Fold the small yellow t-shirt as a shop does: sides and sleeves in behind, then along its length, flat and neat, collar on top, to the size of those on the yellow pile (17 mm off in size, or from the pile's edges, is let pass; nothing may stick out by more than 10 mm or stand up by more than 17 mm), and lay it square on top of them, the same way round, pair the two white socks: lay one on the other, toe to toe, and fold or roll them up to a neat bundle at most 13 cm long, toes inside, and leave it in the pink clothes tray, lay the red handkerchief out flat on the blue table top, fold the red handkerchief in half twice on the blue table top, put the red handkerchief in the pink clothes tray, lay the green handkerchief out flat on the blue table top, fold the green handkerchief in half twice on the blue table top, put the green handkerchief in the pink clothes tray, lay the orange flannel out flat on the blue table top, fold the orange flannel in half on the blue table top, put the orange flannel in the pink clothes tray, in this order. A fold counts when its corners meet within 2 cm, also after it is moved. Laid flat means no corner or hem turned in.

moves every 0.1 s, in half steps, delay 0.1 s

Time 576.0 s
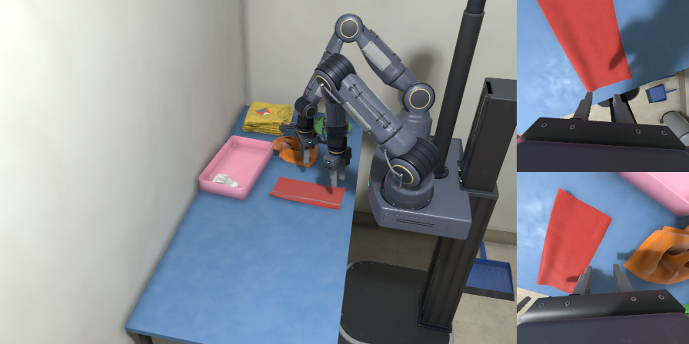C538 R543773616500600500474500596038e577645633 L568773580507600494574499567038e553647545

R542498487499468502500 L494500473505534504500
R541500486499470502500 L496502475506534502500
R541500484499470502500 L496502475506534502500
R539502484497470501500 L498504476506532502500
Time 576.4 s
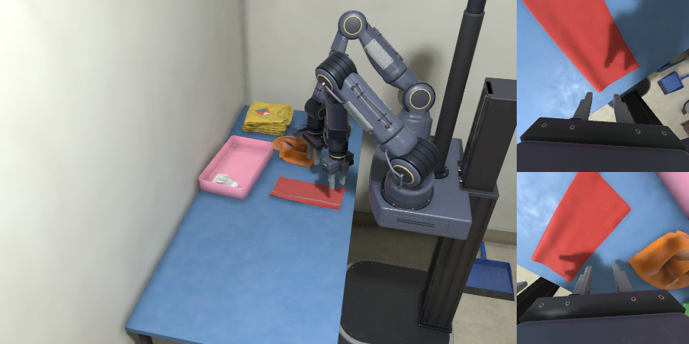C538 R552773613499600499449500586038e579643632 L566774573503600497590498544038e553645542

R539504484497470501500 L499506477506534502500
R539504484497470501500 L501508477506534502500
R540504482499470504500 L501508479506534502500
R540506482499470504500 L502508482506534502500
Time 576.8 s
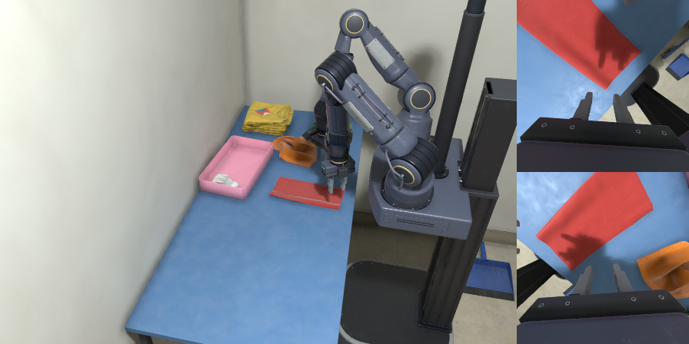C538 R560774610498600497431501572038e580641629 L566776569502600501598498520038e553645541

R541508480497470501500 L503508484506534502500
R541508480497470501500 L506510489506534502500e500504506
R539510477499470502500 L506512494506534502500e494508504
R541516474499470502500 L505516497505532504500e497512514
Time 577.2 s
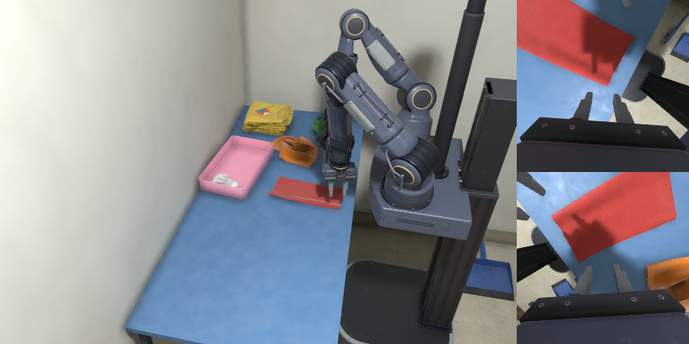C538 R567775606497600495418500558038e578640621 L567778567501600504600499498038e553645542

R541524467499474504500e477516338 L506520502505530504500e502514526
R537532464499476504500e480538295 L508524507505528504500e498522531
R532536462501478504500e489560306 L509528510505526504500
R524534468500482506500e499560367 L509526511503522503500
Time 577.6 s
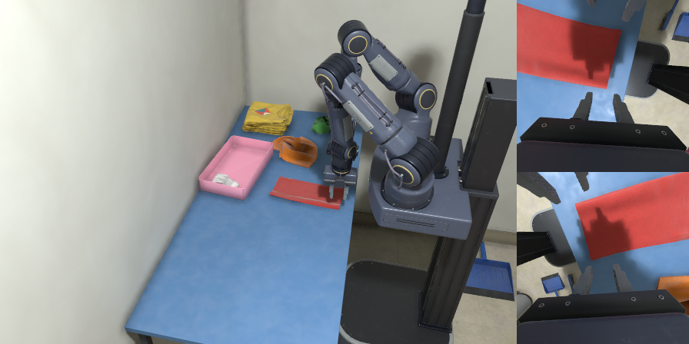C538 R575781599496600494409499541038e574647584 L568782567500600507597501477038e551650547

R518528477501488504500e502550412 L507520511503516503500
R511516487499494502500e502528456 L506510508501510503500
R504504493499498502500e501510485
hold
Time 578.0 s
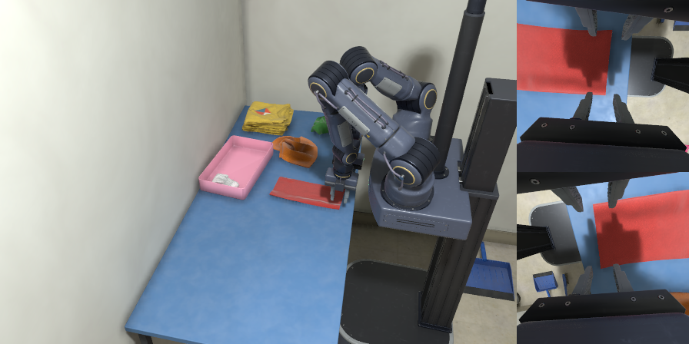C538 R578786595494600494406496534038e575655571 L569786570499600509594504466038e549654548

hold
R503506499 L503504499
R503510499 L503510499
R504518499 L503518499
